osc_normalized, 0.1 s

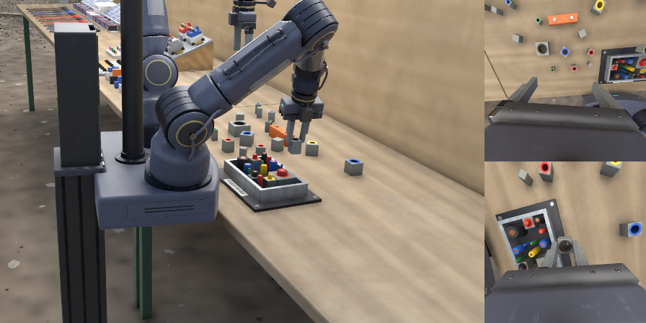R 429 57 977, 0 24 -97, 100 2 0, 28. L 350 365 1163, 0 0 -100, 0 -100 0, 110. Base. Camera -195 -1515 1534, 27 90 -35, 96 -27 5

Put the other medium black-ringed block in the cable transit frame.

[-0.093, 0.083, -0.005, -0.003, -0.001, 0.074, 0.66, 0.000, 0.000, 0.000, 0.000, 0.000, 0.000, -1.00, 0.000, 0.000, 0.000]
